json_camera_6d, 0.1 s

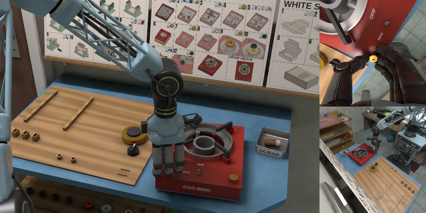R 14 164 1157, 0 84 54, 19 53 -83, 21, tips 0 -21 176, 30 16 178, 0 23 179, -30 17 177. Camera 857, 0 -84 -55
{"arm": {"position": [0.014, 0.164, 1.157], "rotation": [0.981, -0.103, 0.162, 0.192, 0.529, -0.827], "gripper": 0.021, "thumb": [0.000, -0.021, 0.176], "index": [0.030, 0.016, 0.178], "middle": [0.000, 0.023, 0.179], "ring": [-0.030, 0.017, 0.177]}}

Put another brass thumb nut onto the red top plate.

{"arm": {"position": [0.014, 0.164, 1.157], "rotation": [0.969, 0.138, -0.207, -0.249, 0.522, -0.816], "gripper": 0.005, "thumb": [0.000, -0.015, 0.174], "index": [0.030, 0.014, 0.177], "middle": [0.000, 0.015, 0.176], "ring": [-0.030, 0.015, 0.176]}}
